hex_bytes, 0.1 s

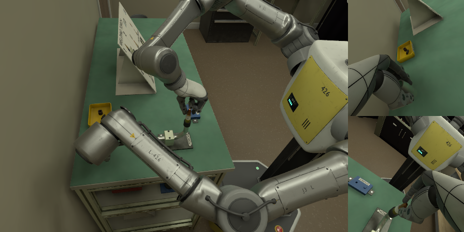R 93 510 494, 0 100 0, 99 0 14, 5, tips 16 35 134, 17 66 136, 7 48 68, -11 46 60. L -181 611 376, 0 100 0, 46 0 -89, 17, tips 16 -32 134, 26 -65 135, 7 -65 135, -11 -47 60. Base. Camera 688, 6 74 67, 100 -8 0

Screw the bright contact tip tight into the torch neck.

800800800800800800EAB800800800800800800800800800800800800800800800800800800FBE80D801809800800800800800800800800800800800800
